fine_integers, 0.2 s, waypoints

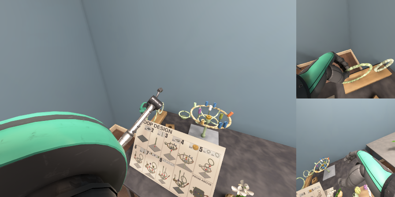R 431 -265 498, 20 81 -55, 97 -23 0, 60, tips 15 9 124, 24 85 125, 7 85 125, -10 40 66, -21 39 60. L 489 535 204, 45 15 -88, 31 -95 0, 2, tips 15 -38 123, 23 -55 125, 6 -56 124, -10 -40 61, -21 -39 55. Base. Head 48 28. Camera 91 68 666, 56 66 -50, 74 -67 -5
43086,-26467,49795,-18380,-14554,-9957,6028,1488,940,12434,2383,8462,12513,673,8474,12489,-967,4046,6641,-2102,3877,5970,48899,53485,20411,-29335,-4598,-7466,194,1481,-3832,12349,2275,-5501,12519,568,-5551,12429,-983,-4006,6109,-2064,-3919,5504,0,0,0,8429,4809

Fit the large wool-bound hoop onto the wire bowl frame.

43094,-26476,49790,-18380,-14553,-9957,6064,1495,942,12434,2381,8464,12510,675,8476,12486,-970,4053,6640,-2076,3871,5971,48912,53483,20580,-29339,-4596,-7468,0,1793,-6255,11265,2039,-4120,11933,526,-4519,11939,-983,-4106,5809,-2064,-3919,5304,0,1,1,8415,4802
